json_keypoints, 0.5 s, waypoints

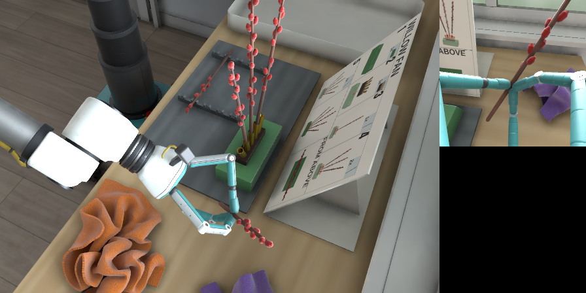R 618 -543 133, 83 2 -56, -25 -89 -39, 3, tips 0 -11 166, 4 4 167, -5 4 166. Camera 710 -836 788, -24 53 -81, 92 38 -2
{"arm": {"points": [518.3, -545.6, 200.9, 620.3, -533.5, 137.8, 614.7, -553.5, 129.0], "thumb": [0.0, -10.8, 166.1], "index": [3.9, 3.8, 166.5], "middle": [-5.5, 4.2, 166.1]}}

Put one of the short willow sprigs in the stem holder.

{"arm": {"points": [455.0, -481.4, 190.4, 570.2, -446.5, 191.8, 574.0, -464.6, 184.1], "thumb": [0.0, -5.6, 163.6], "index": [-2.3, -1.3, 161.9], "middle": [0.4, -0.8, 162.1]}}
